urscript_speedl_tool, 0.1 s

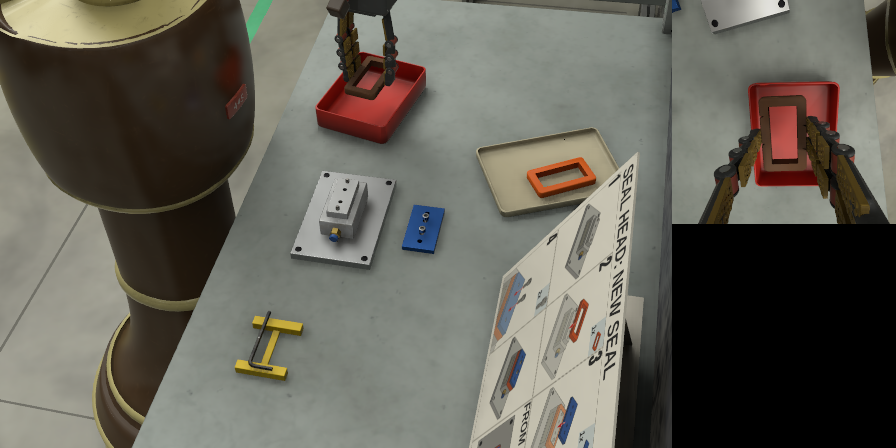R -23 995 1305, 1 100 -2, -90 2 44, 53. Camera 1945, -6 72 69, 100 8 0

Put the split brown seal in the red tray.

speedl(in_tool([-0.065, 0.024, 0.075, 0.00, 0.00, 0.00]), a=5)
rq_move(172)
